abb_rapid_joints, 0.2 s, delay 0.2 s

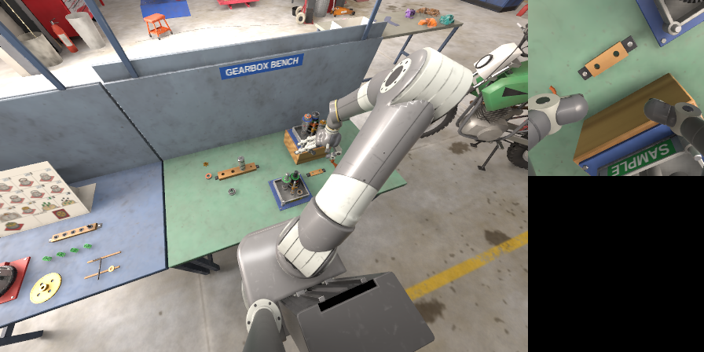R joints 62 37 28 106 -38 49 -87, 467 -341 167, 0 0 -100, 59 80 0, 51, tips 0 -38 160, 30 125 157, 0 36 163, -30 124 157. Torso joints 917. Base. Head -19 58. Camera 6 134 892, 51 -17 -84, -33 -95 0
MoveAbsJ [62.4,37.4,28.1,106.3,-37.6,49.3,-87.2], vmax, fine, tool0;
g_MoveTo 51.2;
Set_thumb [0.0,-38.0,160.4];
Set_index [30.3,124.9,156.8];
Set_middle [0.0,36.4,163.0];
Set_ring [-30.3,124.4,157.1];
Set_torso [917.2];
Set_base [0.0,0.0,0.0];
Set_head [-19.0,57.6];

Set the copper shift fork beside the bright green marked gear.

MoveAbsJ [66.7,50.3,30.6,90.9,-46.6,55.4,-120.6], vmax, fine, tool0;
g_MoveTo 52.0;
Set_thumb [0.0,-39.0,159.6];
Set_index [30.3,124.6,157.0];
Set_middle [0.0,36.7,163.1];
Set_ring [-30.3,123.8,157.6];
Set_head [-18.9,57.6];
